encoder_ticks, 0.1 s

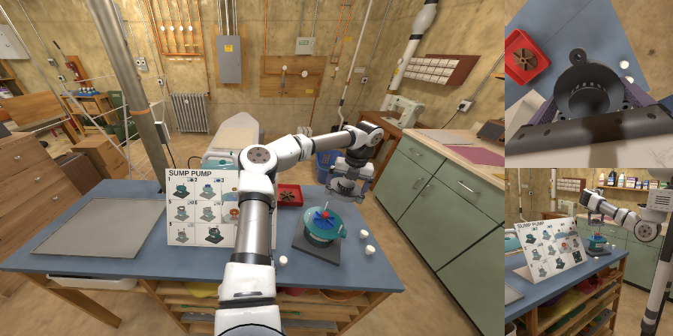R joints -3 106 92 76 74 92 -47, 729 -349 199, 0 -1 -100, -43 -90 1, 106. Torso joints 670. Base. Camera 258 -1 629, 82 -1 -57, -1 -100 0
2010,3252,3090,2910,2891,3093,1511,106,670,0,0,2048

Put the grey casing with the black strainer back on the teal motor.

1912,3269,3060,3060,2869,3083,1455,97,671,0,0,2048
